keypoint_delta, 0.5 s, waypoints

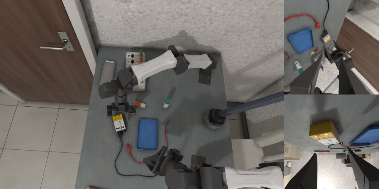R -73 923 256, 1 67 -74, 99 12 12, 75. L 55 795 51, -60 57 56, -67 -74 4, 44. Camera 988, 3 92 39, 100 -4 0

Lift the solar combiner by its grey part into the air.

R492530485 L500500501500500498500500498
